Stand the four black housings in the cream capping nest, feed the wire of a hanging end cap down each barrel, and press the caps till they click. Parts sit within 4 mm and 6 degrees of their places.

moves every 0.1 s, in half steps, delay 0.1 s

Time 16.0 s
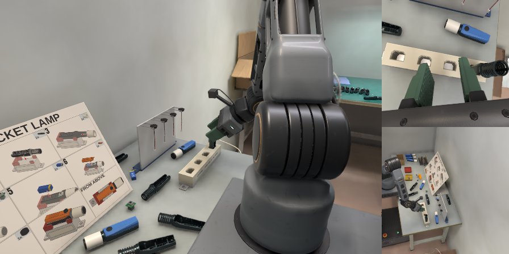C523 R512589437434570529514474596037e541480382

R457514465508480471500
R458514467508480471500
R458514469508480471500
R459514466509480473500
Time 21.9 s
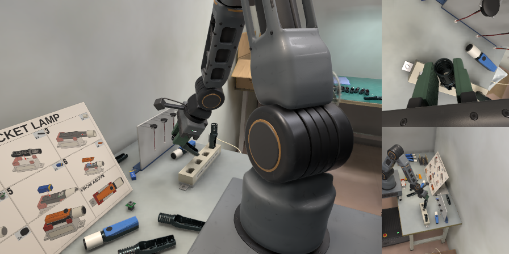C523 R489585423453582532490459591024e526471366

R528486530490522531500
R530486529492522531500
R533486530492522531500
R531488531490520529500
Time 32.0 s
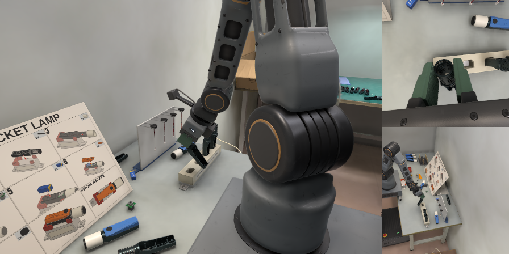C523 R494584416457581540540477589024e528468359

R521488533504496535500
R521490533503496535500
R521496533500496534500
R522500530498496535500
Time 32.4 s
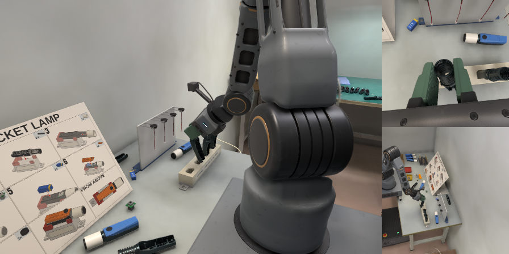C523 R498581423437566541543486589024e533471367

R523506528497494533500
R522510526498494529500
R516512520497496520500
R511508511499498513500
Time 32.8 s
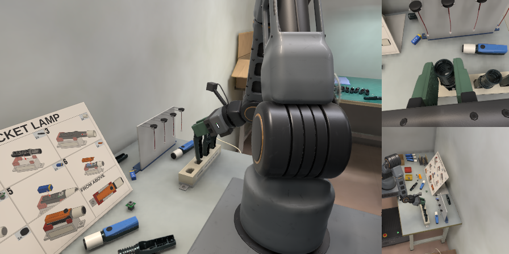C523 R502581430421549537542498591024e540478379

R506504504
R503502501499500503500
hold
hold
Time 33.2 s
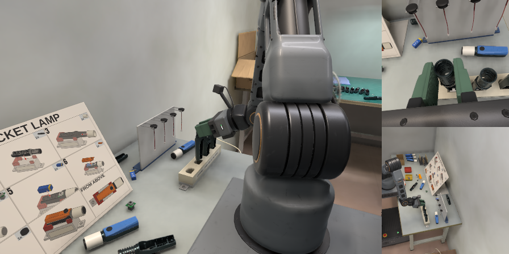C523 R504583431418544536541502591024e542481383

R500508500
R500518500500498500500
R498528501
R501534502
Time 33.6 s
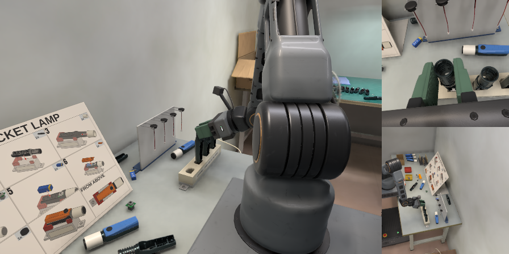C523 R504584431418544536541502591024e542482385

R500534500
R500528500500500500514
R500518500
R500510500
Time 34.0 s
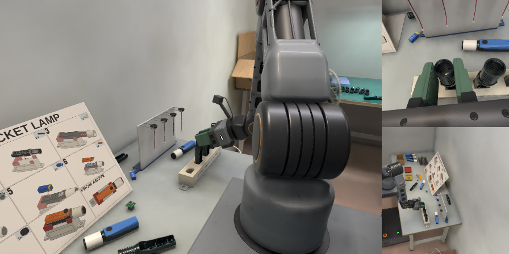C523 R504591431417544535540502592024e543487390

R500506500
hold
R500500500
hold
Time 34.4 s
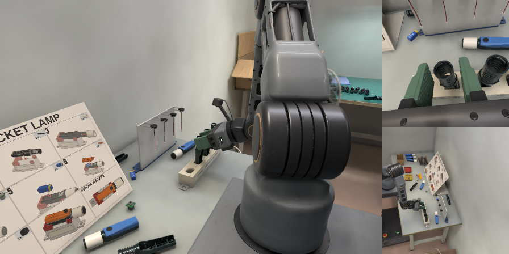C523 R504593431418544535540502592038e543489391

hold
hold
hold
R520484490500500500503
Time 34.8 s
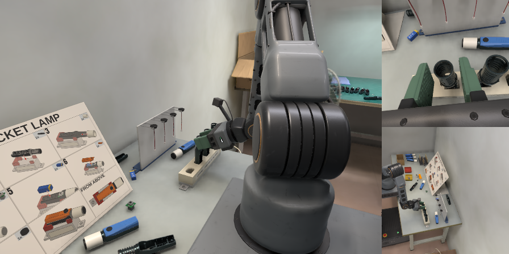C523 R504593431418544535540502592038e543488391

R534468483502500499500
R526454479508500488500
R504450483517498477500
R476456488520494469500
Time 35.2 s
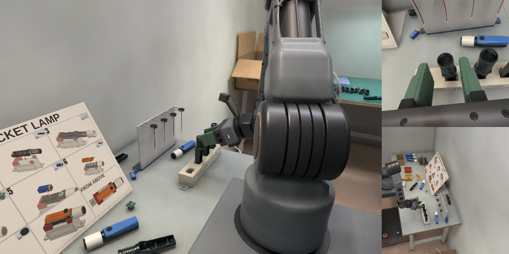C523 R509585428420547537540495592041e544479381

R457470493520494467500
R444480498518494468500
R439486497518492470500
R435488497518490470500
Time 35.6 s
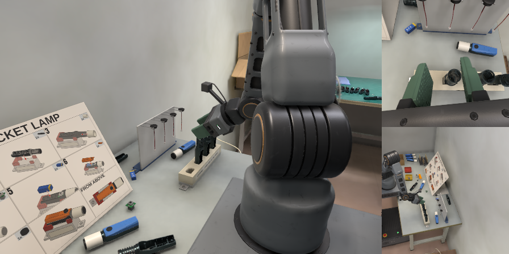C523 R499580427431559541532473591041e534472370

R431490498518492468500
R427492500517492466500
R426492498515490467500
R425492498513488467500
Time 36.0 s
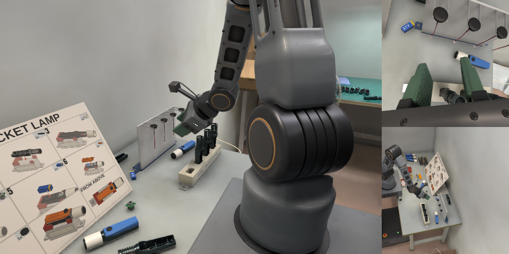C523 R485578426444569546516455588041e525469363

R423494499513486467500
R420496502511484468500
R422498504508484469500
R438498504504486475500
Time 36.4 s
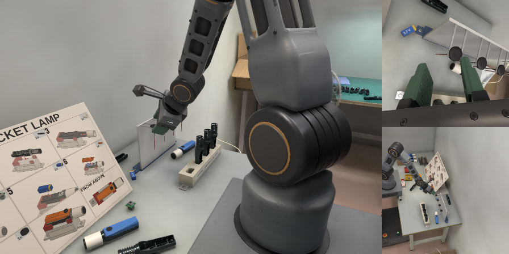C523 R469577426457577547495446584041e517470361

R452500503502486482500
R462500506501488485500
R460500508501488485500
R449504513498482484500
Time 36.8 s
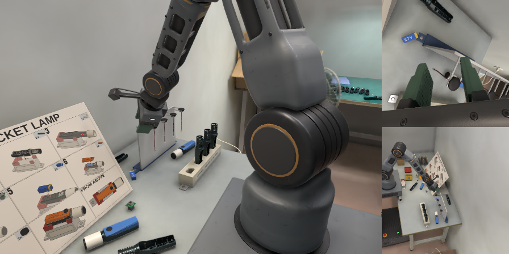C523 R458577427464582544479447582041e512473362

R436510518493474481500
R432516523489470481500
R434520525487466483500
R443526526488466485500
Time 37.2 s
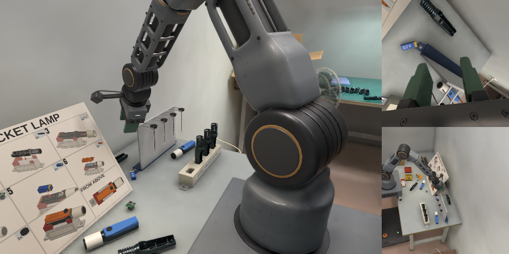C523 R445580432468589533457456578041e503480370

R450532527487466488500
R453540528486466490500
R457546529486466490500
R467556527485466493500
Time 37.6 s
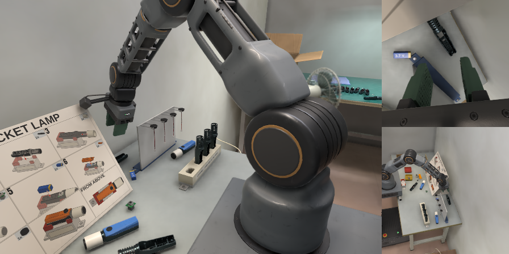C523 R435586436470594518437467570041e497489377

R474566527483468494500
R481574524483470494500
R487574522485472495500
R495560515489478498500
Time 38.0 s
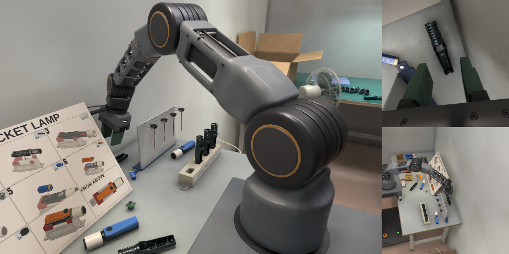C523 R429600442473596498420479556041e490508388

R499540509493486498500
R500520504497494499500
hold
hold
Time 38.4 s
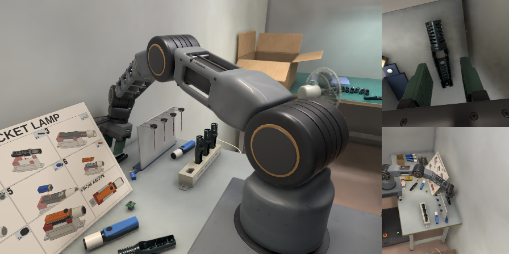C523 R428609444476596489414484548041e488520392

hold
R500500500
R500504500
R500520500
R500540500
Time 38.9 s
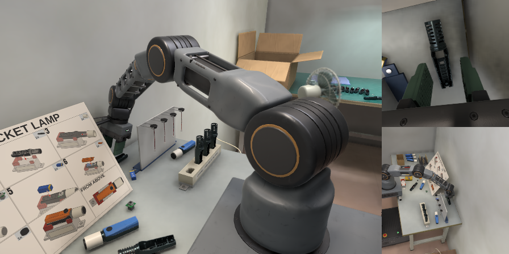C523 R428610444476596490414484548041e488522392

R500548500
R500542500500500500482
R500530500
R500518500
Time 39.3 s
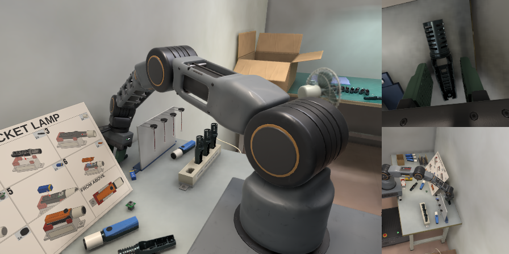C523 R429619444476596489414484548041e487527393

hold
hold
hold
R500500500
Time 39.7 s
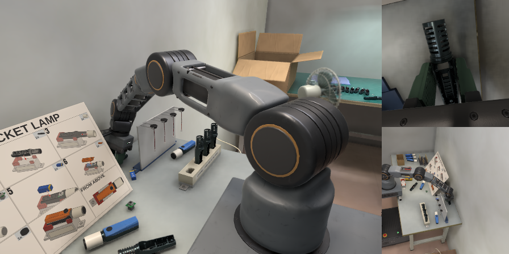C523 R429621444476596490414484548029e487528394

hold
R500500500498500501495
hold
hold
R498478501
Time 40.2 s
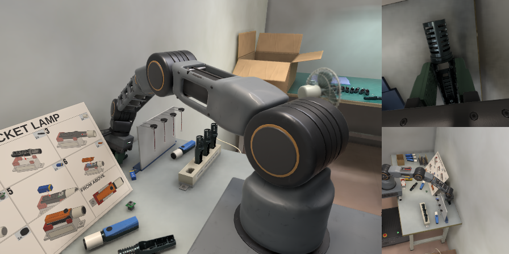C523 R429621444476596489414484548028e487529394

R498450501
R507420497502498499500
R518406491
R529398485502498499500
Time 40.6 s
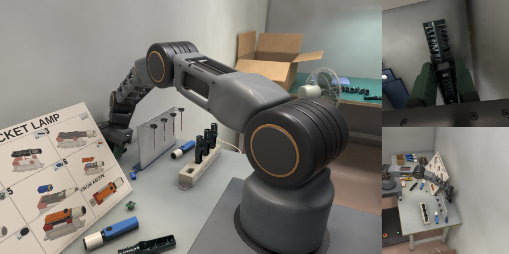C523 R429612444476596489414483548028e488521392

R535400478502498499500
R539402473502498499500
R541408467502498499500
R544412458502498499500
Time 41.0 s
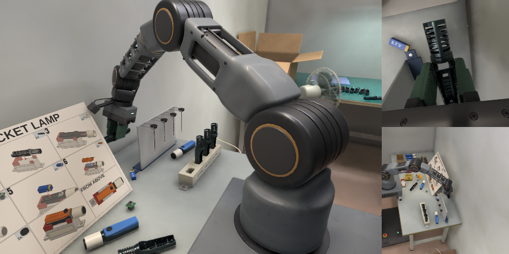C523 R436590440476597491413482546028e495501386

R544422447502498499500
R542444431503498501500
R541472416501498502500
R544514417499498503500
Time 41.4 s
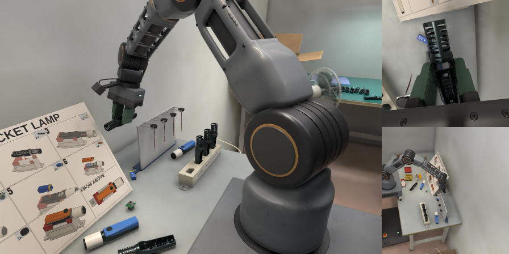C523 R446574426475597493413480545028e506480372

R546550429497500503500
R546576446496502501500
R545588462496502501500
R546594474496502500500
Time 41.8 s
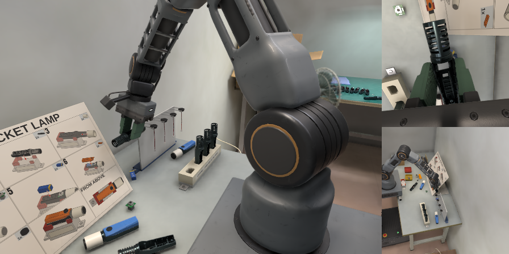C523 R455582413473596492413480545028e508477369

R545594483496504500500
R543590488
R540584492497502499500
R530574495
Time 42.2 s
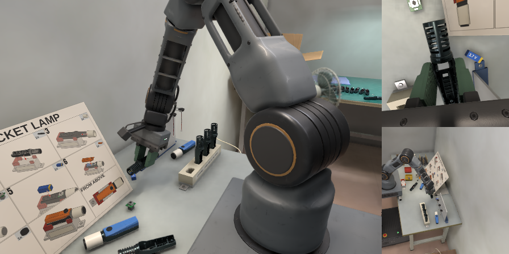C523 R464602409473596490414481547028e506483376

R520566497499502498500
R504552500
R496540501
R494528500
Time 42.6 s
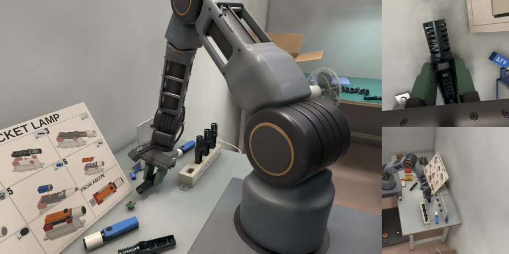C523 R469617408474596489414482548028e502493385

R500518500500500500510
R502508499500500500509
hold
R500502500
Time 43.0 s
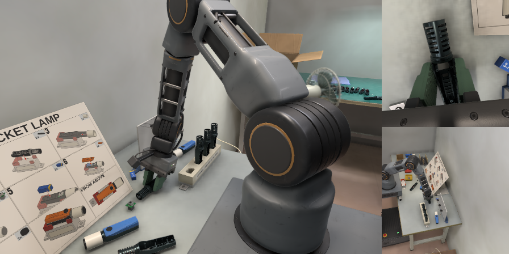C523 R468620408474596489414482548028e501494386

hold
hold
hold
hold
R500482500
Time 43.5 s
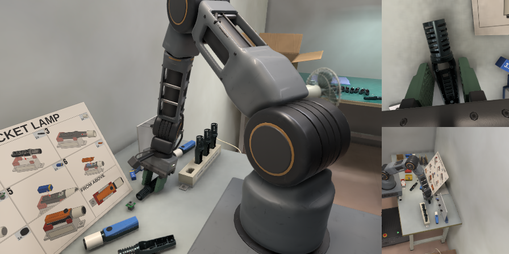C523 R468620408474596489414482548037e501495386

R497464499501500497500
R496462495505500490500
R493474492507500485500
R491482493510500481500
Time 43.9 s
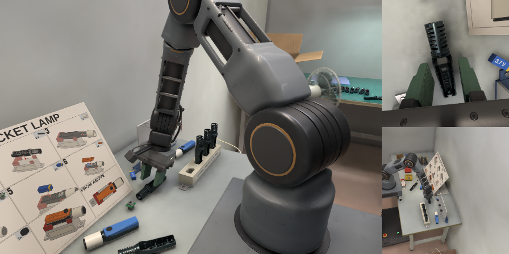C523 R468614408479597491413485548037e502490382

R491486493509500479500
R490490491510500481500
R492492490512500481500
R493494488513500478500
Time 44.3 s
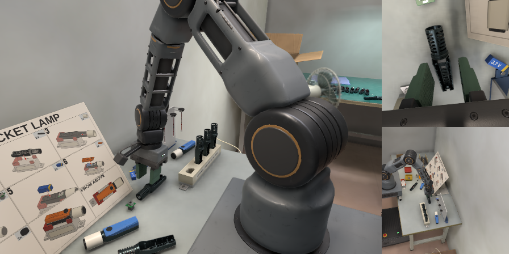C523 R466611406494600500412495547037e498487375

R491496488513500478500
R491496488516500479500
R494498485519500476500
R494498483521502475500
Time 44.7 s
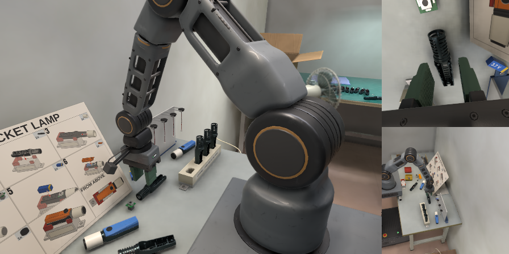C523 R464610403508599510411503546037e494487372

R493500481522502474500
R496500482522500474500
R498500484522500479500
R498500488518502485500
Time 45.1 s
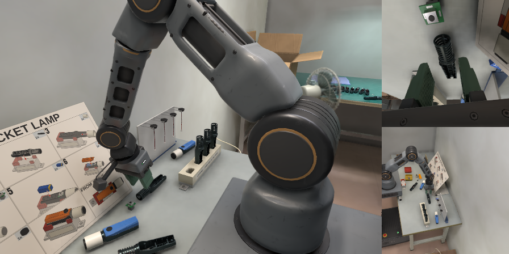C523 R463610399528592527413512547037e485490364

R499500492511500489500
R499500496505500496500
hold
hold
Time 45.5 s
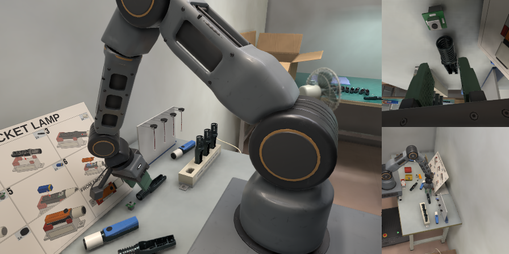C523 R463610398532589532414513548037e483491363

R500516500
R500532500
R500538500
R500534500500498500483
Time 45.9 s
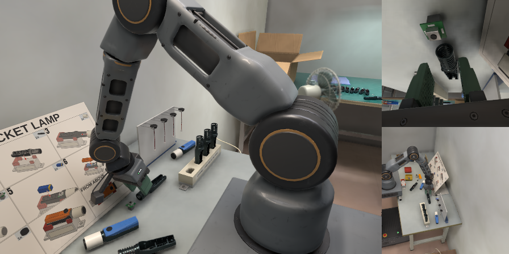C523 R463615398532589532414513548037e482493364

R500526500
R500514500
R500506500
R500502500
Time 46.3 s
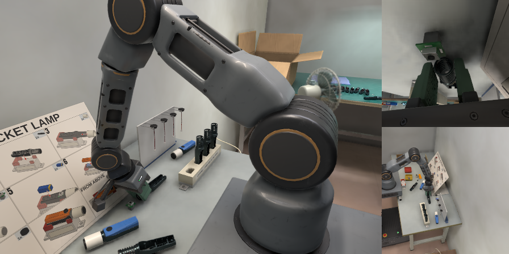C523 R463619398532589532413513548024e479497365

hold
hold
R500502500500500500496
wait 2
R500478500
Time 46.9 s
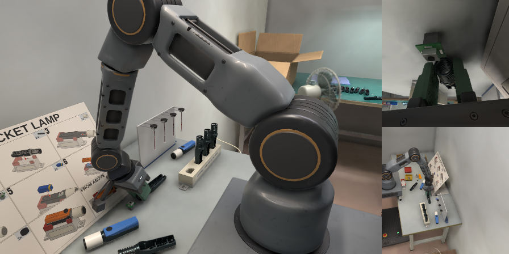C523 R463619398532589533413513548024e479498365

R500454500498500501500
R503434503498504507500
R508430505501508515500
R509444507500514523500
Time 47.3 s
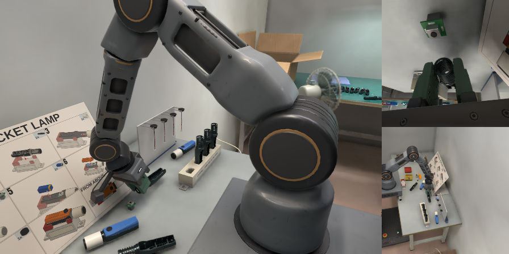C523 R463609398529590531414510549024e487488362

R512464508500516530500
R512476510501516532500
R514480510501516532500
R512482510499518530500
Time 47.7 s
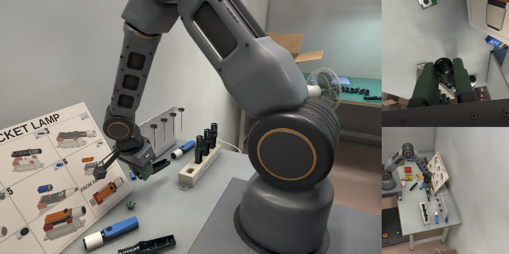C523 R465602400515594530419494558024e494481362

R512484510499518532500
R512484510499516532500
R512484510499516530500
R513482512497516531500
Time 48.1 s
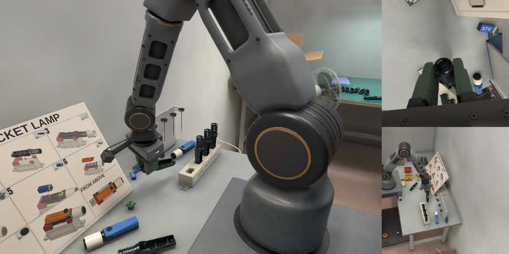C523 R468598402496596528430477568024e502476362

R513482512497516531500
R513478512497518531500
R513478512495518532500
R514478514495516532500
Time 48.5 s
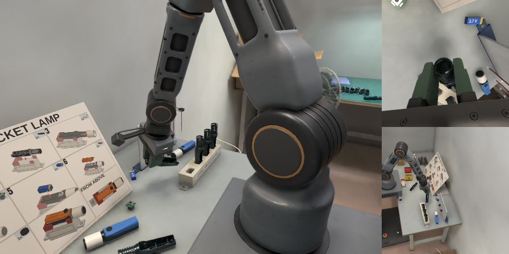C523 R471594405475593528449463578024e512472361

R516478513492516531500
R516478513490516529500
R518476515490516529500
R520476514490516529500
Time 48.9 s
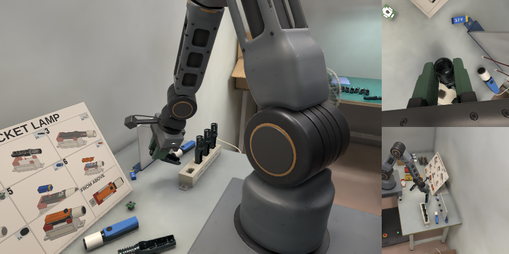C523 R474589408458587526468459585024e518470362

R522478513490516529500
R522480513490516529500
R525482514488516530500
R528484513485518529500
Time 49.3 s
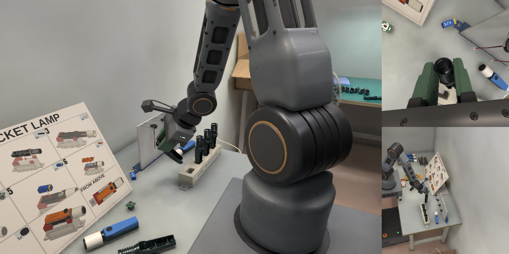C523 R478585410444579526486461591024e523470362

R528486513485516529500
R530488512487516528500
R530490512486516526500
R532492511485516527500
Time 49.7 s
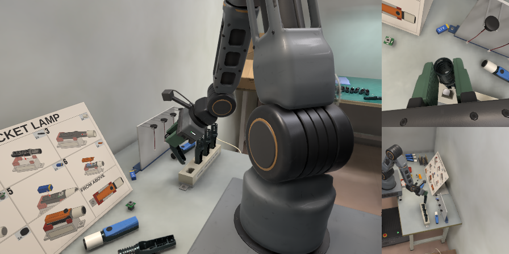C523 R484581413431568526505470595024e528470366

R532494511483516528500
R534498511485516527500
R534504511485516527500
R532508511484516525500
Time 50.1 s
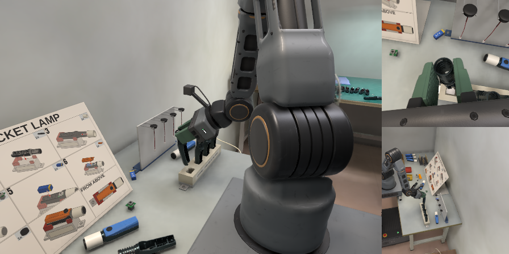C523 R491580415422556527522484596024e533473371

R529512510485514523500
R522512509489510517500
R515508505493508511500
R507504502
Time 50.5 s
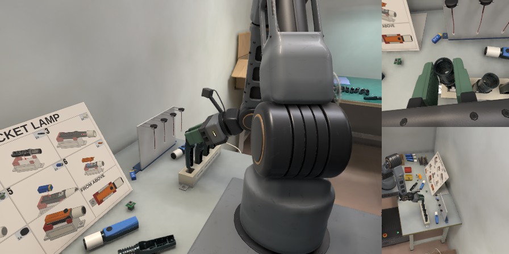C523 R497582417416546530533499594024e538477379

hold
R500500500500500500500
hold
R500502500
R500510500
R500518500
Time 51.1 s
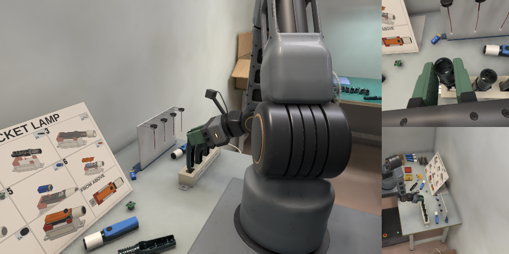C523 R498583418416544531535501594024e539478380

R500528500
R500534500
R501534502
R500528500498500501514
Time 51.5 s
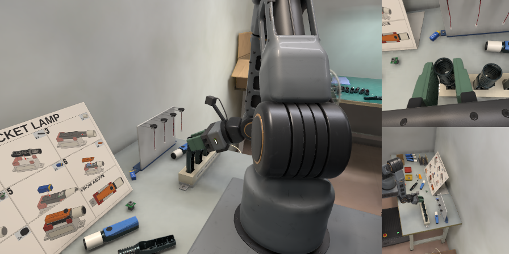C523 R498589418416544531535501594024e539484387

R500520500
R500512500500500500500
hold
hold
